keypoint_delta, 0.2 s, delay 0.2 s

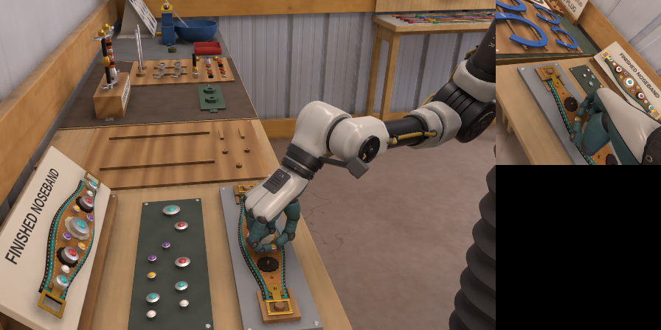R 37 480 625, -3 100 -2, -83 -3 -55, 2, tips 18 33 106, 19 58 108, 7 44 65, -10 42 58, -22 42 52. Base. Camera 498, 0 46 89, 100 0 0

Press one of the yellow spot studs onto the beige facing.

R502514500496500498504500503t503520488i504481487m500500500r500500499l500500499 B500500500
